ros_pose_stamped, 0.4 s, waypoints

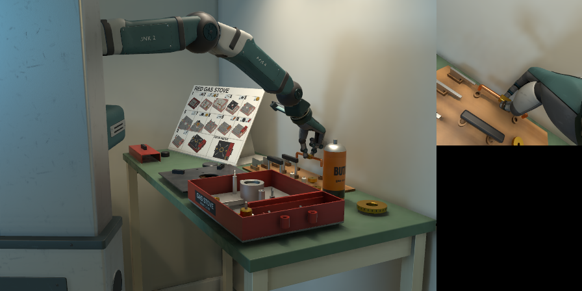R 584 -575 77, 16 8 -98, 46 -89 0, 2, tips 15 34 124, 16 57 126, 6 44 67. Base. Camera -839 -355 383, 98 5 -19, 5 -100 -1
pose: {position: {x: 0.5836, y: -0.5751, z: 0.0767}, orientation: {x: -0.968, y: -0.234, z: -0.088, w: 0.020}}
gripper: {position: 0.0017}
thumb: {thumb_x: 0.0150, thumb_y: 0.0338, thumb_z: 0.1239}
index: {index_x: 0.0158, index_y: 0.0573, index_z: 0.1255}
middle: {middle_x: 0.0064, middle_y: 0.0438, middle_z: 0.0674}
base: {forward: 0.0000, left: 0.0000, turn_left: 0.000}

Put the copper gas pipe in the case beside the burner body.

pose: {position: {x: 0.5544, y: -0.5570, z: 0.1319}, orientation: {x: -0.958, y: -0.282, z: -0.034, w: 0.035}}
gripper: {position: 0.0005}
thumb: {thumb_x: 0.0162, thumb_y: 0.0480, thumb_z: 0.1192}
index: {index_x: 0.0180, index_y: 0.0433, index_z: 0.1203}
middle: {middle_x: 0.0064, middle_y: 0.0438, middle_z: 0.0647}
